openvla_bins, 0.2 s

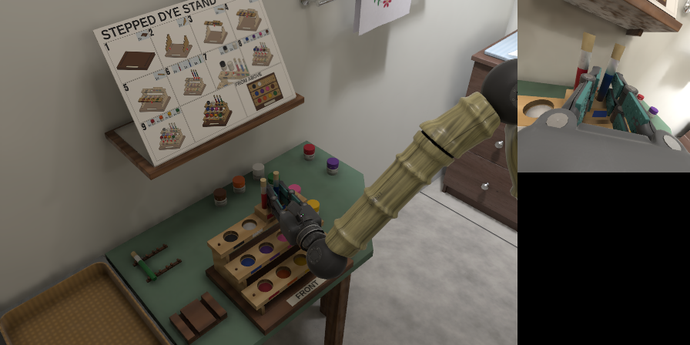R 46 55 1180, -43 -55 71, 90 -31 30, 21. Base. Camera 976, -4 -77 -63

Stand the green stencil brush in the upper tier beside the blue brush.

128 128 128 128 128 128 48 128 128 128
